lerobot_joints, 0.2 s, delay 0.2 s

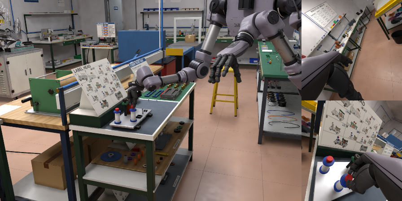R joints 14 6 74 -33 -86 91, 483 -426 931, 4 -3 -100, 0 -100 3, 14, tips 15 32 124, 22 63 125, 5 60 124, -12 43 55, -28 40 51. L joints 14 27 138 -160 104 -172, 438 231 1196, 13 16 -98, -99 11 -12, 96, tips 15 12 123, 26 -105 124, 5 -106 125, -16 -106 122, -40 -102 103. Torso joints 627. Base. Camera 1144 921 1424, -48 -83 -30, -86 51 -2
{"right_j1.pos": 14.2, "right_j2.pos": 5.6, "right_j3.pos": 73.6, "right_j4.pos": -33.3, "right_j5.pos": -85.7, "right_j6.pos": 91.5, "right_grip.pos": 15, "right_thumb_x.pos": 14.8, "right_thumb_y.pos": 32.3, "right_thumb_z.pos": 123.8, "right_index_x.pos": 21.9, "right_index_y.pos": 62.8, "right_index_z.pos": 125.2, "right_middle_x.pos": 5.0, "right_middle_y.pos": 59.9, "right_middle_z.pos": 124.4, "right_ring_x.pos": -11.8, "right_ring_y.pos": 43.1, "right_ring_z.pos": 55.2, "right_little_x.pos": -27.8, "right_little_y.pos": 40.3, "right_little_z.pos": 50.6, "left_j1.pos": 13.9, "left_j2.pos": 26.6, "left_j3.pos": 137.7, "left_j4.pos": -160.3, "left_j5.pos": 104.2, "left_j6.pos": -171.5, "left_grip.pos": 100, "left_thumb_x.pos": 15.0, "left_thumb_y.pos": 12.0, "left_thumb_z.pos": 123.1, "left_index_x.pos": 25.9, "left_index_y.pos": -105.4, "left_index_z.pos": 124.4, "left_middle_x.pos": 5.0, "left_middle_y.pos": -106.2, "left_middle_z.pos": 125.3, "left_ring_x.pos": -16.1, "left_ring_y.pos": -106.3, "left_ring_z.pos": 121.7, "left_little_x.pos": -39.7, "left_little_y.pos": -102.0, "left_little_z.pos": 103.2, "t1.pos": 626.9, "forward.pos": 0.0, "left.pos": 0.0, "turn_left.pos": 0.0}

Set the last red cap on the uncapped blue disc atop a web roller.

{"right_j1.pos": 14.2, "right_j2.pos": 5.5, "right_j3.pos": 72.7, "right_j4.pos": -33.3, "right_j5.pos": -85.0, "right_j6.pos": 92.0, "right_grip.pos": 0, "right_thumb_x.pos": 16.8, "right_thumb_y.pos": 45.4, "right_thumb_z.pos": 119.6, "right_index_x.pos": 20.9, "right_index_y.pos": 54.1, "right_index_z.pos": 122.3, "right_middle_x.pos": 5.0, "right_middle_y.pos": 55.0, "right_middle_z.pos": 122.2, "right_ring_x.pos": -11.8, "right_ring_y.pos": 43.1, "right_ring_z.pos": 55.1, "right_little_x.pos": -27.6, "right_little_y.pos": 40.4, "right_little_z.pos": 50.5, "left_j1.pos": 13.9, "left_j2.pos": 26.6, "left_j3.pos": 137.7, "left_j4.pos": -160.3, "left_j5.pos": 104.2, "left_j6.pos": -171.5, "left_grip.pos": 100, "left_thumb_x.pos": 15.0, "left_thumb_y.pos": 12.0, "left_thumb_z.pos": 123.1, "left_index_x.pos": 25.9, "left_index_y.pos": -105.4, "left_index_z.pos": 124.4, "left_middle_x.pos": 5.0, "left_middle_y.pos": -106.2, "left_middle_z.pos": 125.3, "left_ring_x.pos": -16.1, "left_ring_y.pos": -106.3, "left_ring_z.pos": 121.7, "left_little_x.pos": -39.7, "left_little_y.pos": -102.0, "left_little_z.pos": 103.2, "t1.pos": 627.0, "forward.pos": 0.0, "left.pos": -0.2, "turn_left.pos": 0.0}
